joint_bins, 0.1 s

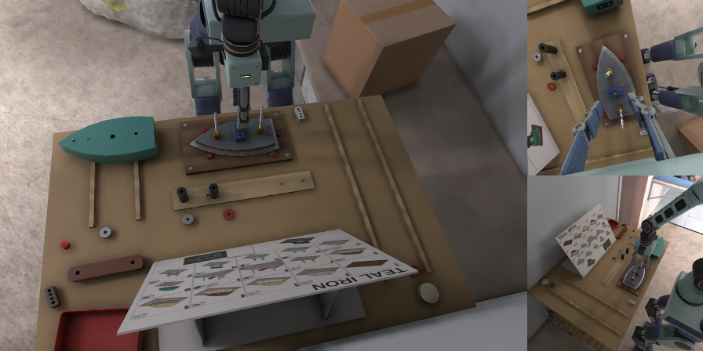R joints -14 8 -28 140 8 33 70, 324 -65 136, 1 0 -100, -100 1 -1, 54. Torso joints 383. Base. Camera 795 -154 747, -43 16 -89, 20 98 7

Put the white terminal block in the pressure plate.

118 117 133 130 114 136 151 100 128 128 128 128
